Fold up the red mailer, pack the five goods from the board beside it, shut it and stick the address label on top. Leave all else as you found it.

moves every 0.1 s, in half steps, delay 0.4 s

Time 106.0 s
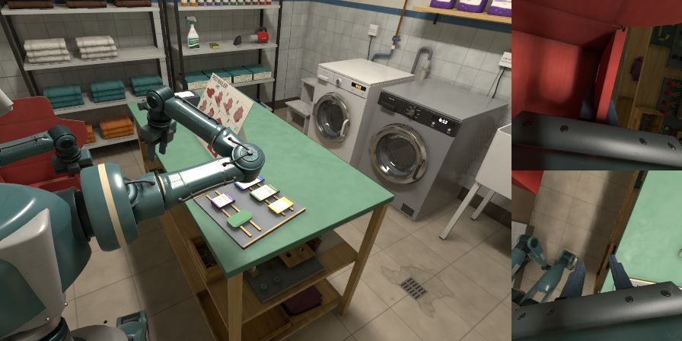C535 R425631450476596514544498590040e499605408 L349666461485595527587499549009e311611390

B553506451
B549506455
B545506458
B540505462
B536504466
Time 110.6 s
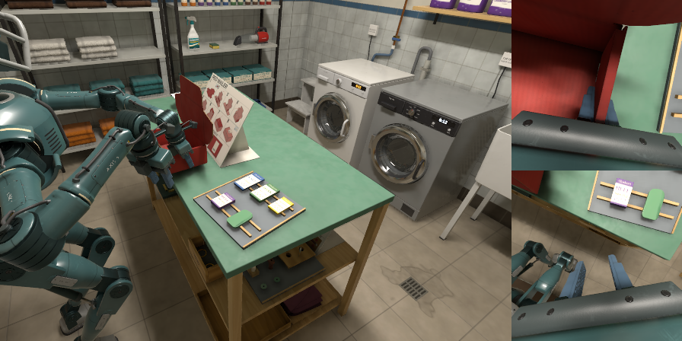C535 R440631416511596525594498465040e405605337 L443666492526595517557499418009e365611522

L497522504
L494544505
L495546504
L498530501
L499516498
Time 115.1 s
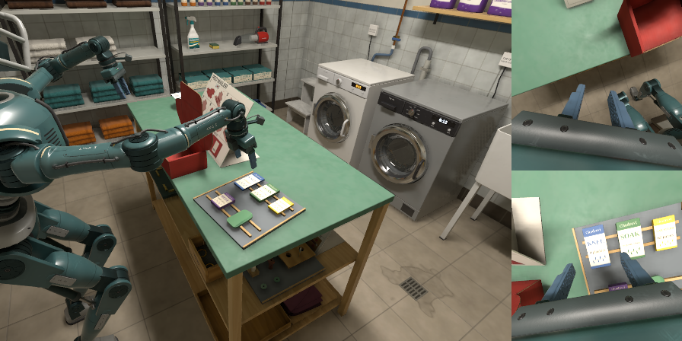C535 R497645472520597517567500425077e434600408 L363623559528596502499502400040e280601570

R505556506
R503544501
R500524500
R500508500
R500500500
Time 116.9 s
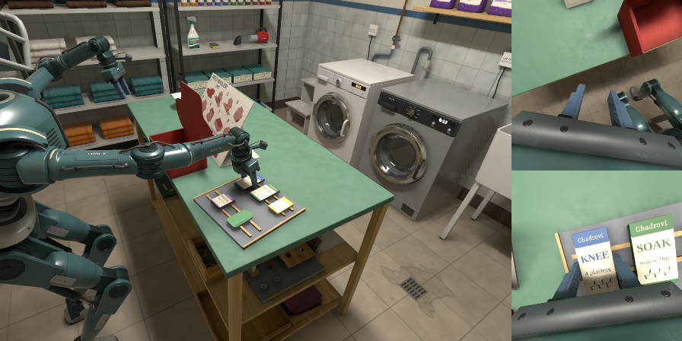C535 R501671475519597517566500425054e433613418 L363623559528596502499502400040e280601570

R500462500
R500424500e504458494
R500406500e502450499
R494412501e499452498
R473422499e504458467
R447436496500502500500e511466439
R422462495500504500500
R404490495501504502500
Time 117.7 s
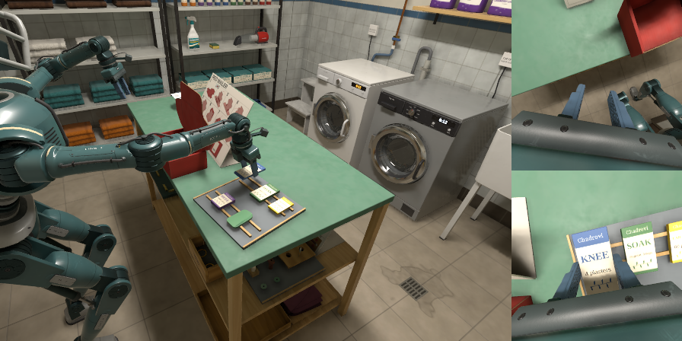C535 R501656475520597517566500425054e433606417 L363623559528596502499502400040e280601570

R391504494501504502500
R379504493501506502500
R374504496499506503500
R374504500499506503500e497492470
R382504523499506503500e499488503 L500500500
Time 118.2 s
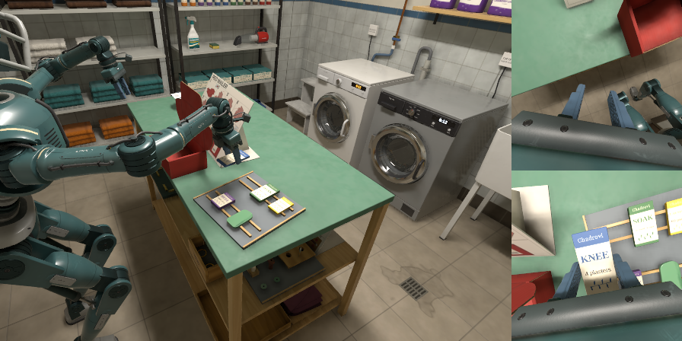C535 R486645475521596517564499423054e435599401 L363623559528596502499502400040e280601570

R395504554e501488544
R410502585501502502500
R425502602500502500500
R434500609500502500500
R437500610501502502500e477492610
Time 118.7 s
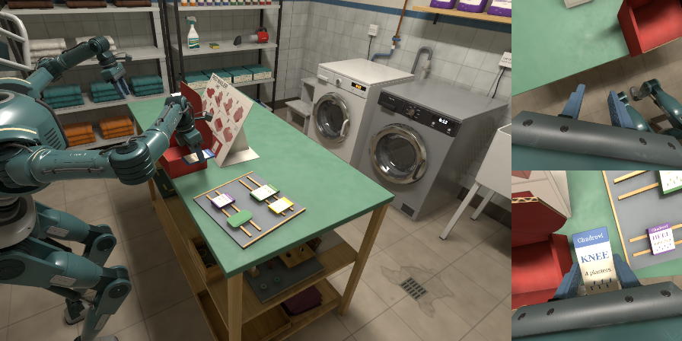C535 R451646477521597515560500420054e434597392 L363623559528596502499502400040e280601570

R435500611e468492609
R436500608502502499500e458494611
R443514598
R454536580
R471560551
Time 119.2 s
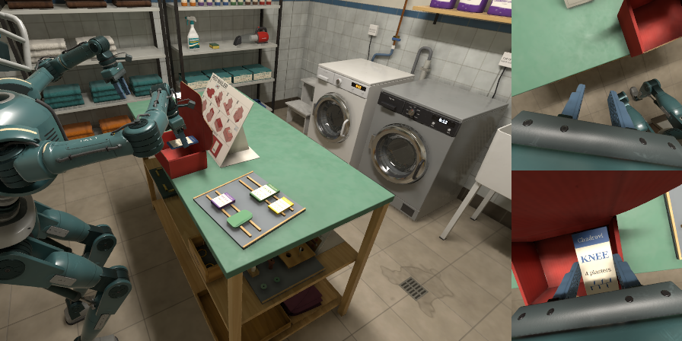C535 R432646504521597514558500419054e432595418 L363623559528596502499502400040e280601570

R489578523
R500588504
R503588496e503542501
R501570497e499530503
R500548500e498520505
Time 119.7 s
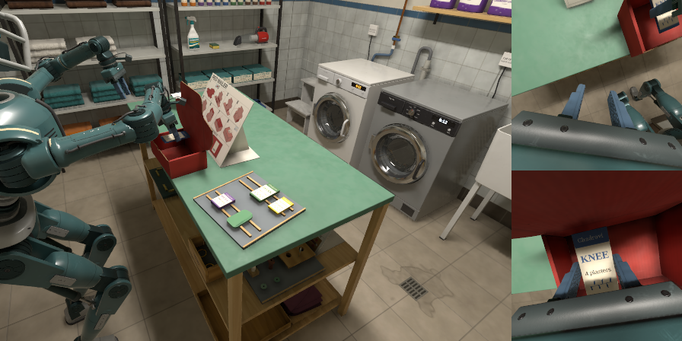C535 R420655525521597515557500418054e422599442 L363623559528596502499502400040e280601570

R500526500
R500510500
hold
hold
R500502500500500500514
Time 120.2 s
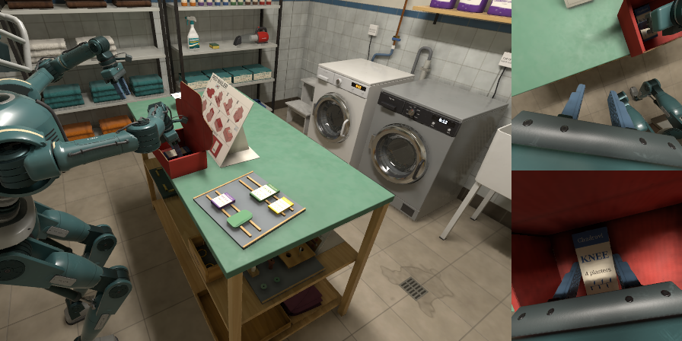C535 R420673525521597515557500418054e422608443 L363623559528596502499502400040e280602570

hold
hold
R501502497
hold
R502474499
R502428499
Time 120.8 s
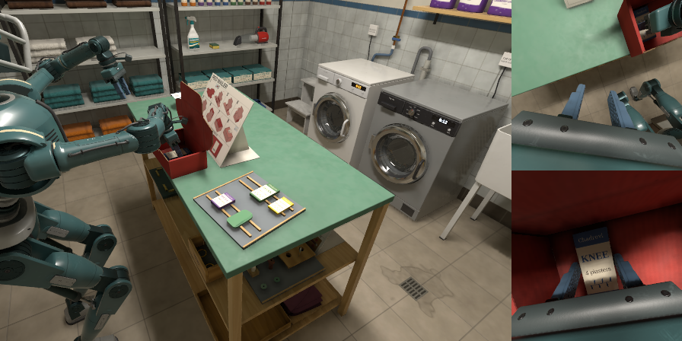C535 R420674525521596515557500418062e422609443 L363623559528596502499502400040e280602570

R500394500
R498388501
R510406480e508450480
R531432445e528458447
R552462413502500499500e544476415
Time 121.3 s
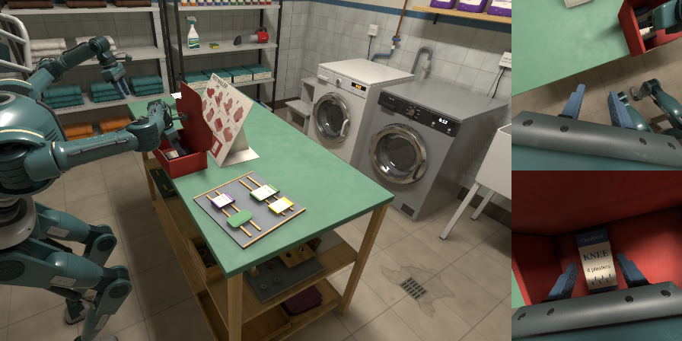C535 R420667525521597515557500418068e422606442 L363623559528596502499502400040e280602570

R561488396502498499500e548494391
R567500389e542502383
R567502386501498497500
R567504384
R567504386499498498500
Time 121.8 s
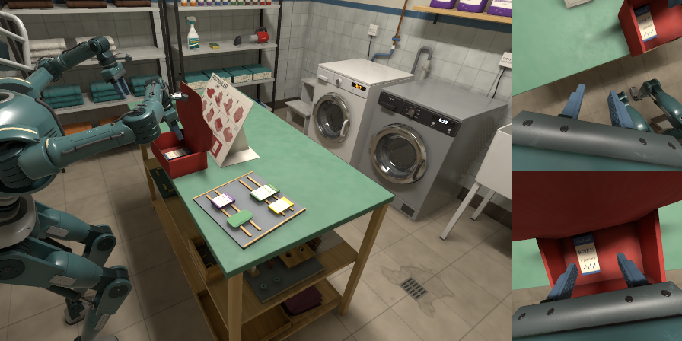C535 R426646514522596516557500418068e427594431 L363623559528596502499502400040e280601570

R579506396501498497500e501510391
R592510410503498496500e495510405
R608514429503496496500
R619518448502496495500
R625520460502496495500
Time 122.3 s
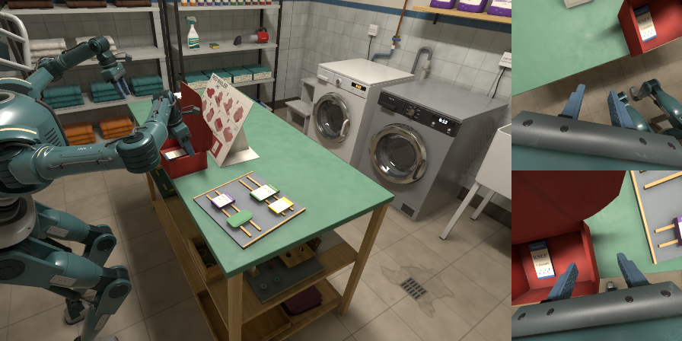C535 R444646484523596518559500419068e435597399 L363623559528596502499502400040e280601570

R627520464504496494500
R626520462504494494500
R626520462504494494500e506514522
R623518466506496493500e507512534
R616518469506496493500e507512548
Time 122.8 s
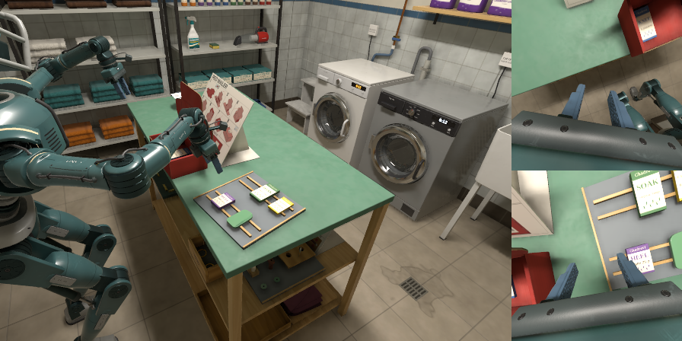C535 R473650466526594521562501422068e433601383 L363623559528596502499502400040e280601570

R594516475504496494500
R550506489
R515500499
hold
hold
